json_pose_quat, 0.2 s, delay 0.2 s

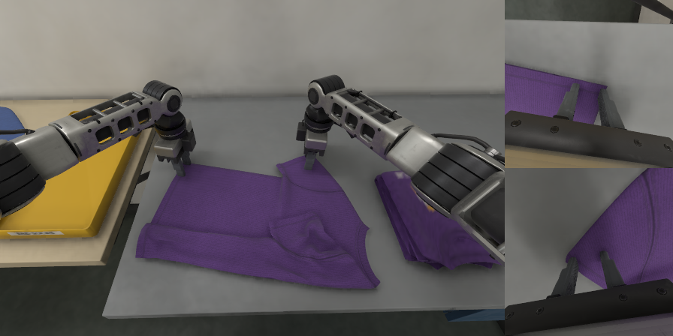R 576 -155 814, 0 0 -100, -98 18 -1, 36. L 552 185 814, 0 0 -100, 98 -18 0, 32. Base. Head 0 49. Camera 117 0 1302, 66 0 -75, 0 -100 0
{"right": {"position": [0.576, -0.155, 0.814], "rotation": [0.001, -0.638, 0.770, -0.003], "gripper": 0.036}, "left": {"position": [0.552, 0.185, 0.814], "rotation": [0.002, -0.769, -0.640, -0.001], "gripper": 0.032}, "base": [0.000, 0.000, 0.000], "head": [0.001, 0.850]}

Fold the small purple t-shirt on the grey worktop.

{"right": {"position": [0.576, -0.155, 0.811], "gripper": 0.030}, "left": {"position": [0.551, 0.185, 0.809], "rotation": [-0.001, -0.769, -0.640, 0.002], "gripper": 0.029}, "head": [-0.001, 0.849]}
